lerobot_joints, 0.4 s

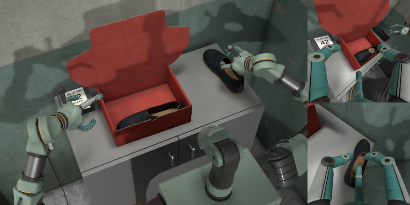R joints 46 66 -31 115 76 -81 147, 584 -386 149, 79 7 -61, 9 -100 -1, 34, tips 0 -25 147, 22 13 147, -22 13 147. L joints 53 52 -14 119 -119 95 -64, 510 215 262, 53 -68 -50, -20 -68 71, 100, tips 0 58 147, 50 -29 147, -50 -29 147. Torso joints 264. Base. Camera -324 308 1302, 57 -23 -79, -40 -92 -2
{"right_j1.pos": 45.9, "right_j2.pos": 65.7, "right_j3.pos": -31.0, "right_j4.pos": 115.5, "right_j5.pos": 76.4, "right_j6.pos": -80.8, "right_j7.pos": 147.1, "right_grip.pos": 24, "right_thumb_x.pos": 0.0, "right_thumb_y.pos": -24.8, "right_thumb_z.pos": 146.5, "right_index_x.pos": 21.7, "right_index_y.pos": 12.6, "right_index_z.pos": 146.6, "right_middle_x.pos": -21.7, "right_middle_y.pos": 12.5, "right_middle_z.pos": 146.5, "left_j1.pos": 52.8, "left_j2.pos": 51.8, "left_j3.pos": -14.1, "left_j4.pos": 118.6, "left_j5.pos": -118.8, "left_j6.pos": 94.5, "left_j7.pos": -64.4, "left_grip.pos": 70, "left_thumb_x.pos": 0.0, "left_thumb_y.pos": 58.1, "left_thumb_z.pos": 146.8, "left_index_x.pos": 50.3, "left_index_y.pos": -28.8, "left_index_z.pos": 147.0, "left_middle_x.pos": -50.3, "left_middle_y.pos": -28.8, "left_middle_z.pos": 147.0, "t1.pos": 264.4, "forward.pos": 0.0, "left.pos": 0.0, "turn_left.pos": 0.0}

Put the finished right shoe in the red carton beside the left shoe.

{"right_j1.pos": 45.9, "right_j2.pos": 65.4, "right_j3.pos": -31.5, "right_j4.pos": 115.2, "right_j5.pos": 73.5, "right_j6.pos": -83.2, "right_j7.pos": 152.0, "right_grip.pos": 24, "right_thumb_x.pos": 0.0, "right_thumb_y.pos": -24.6, "right_thumb_z.pos": 146.7, "right_index_x.pos": 21.5, "right_index_y.pos": 12.0, "right_index_z.pos": 146.7, "right_middle_x.pos": -21.4, "right_middle_y.pos": 12.4, "right_middle_z.pos": 146.4, "left_j1.pos": 52.8, "left_j2.pos": 51.8, "left_j3.pos": -14.1, "left_j4.pos": 118.6, "left_j5.pos": -118.8, "left_j6.pos": 94.5, "left_j7.pos": -64.4, "left_grip.pos": 71, "left_thumb_x.pos": 0.0, "left_thumb_y.pos": 57.5, "left_thumb_z.pos": 146.9, "left_index_x.pos": 50.6, "left_index_y.pos": -29.0, "left_index_z.pos": 147.0, "left_middle_x.pos": -50.6, "left_middle_y.pos": -29.0, "left_middle_z.pos": 147.0, "t1.pos": 264.4, "forward.pos": 0.1, "left.pos": 0.0, "turn_left.pos": 0.0}
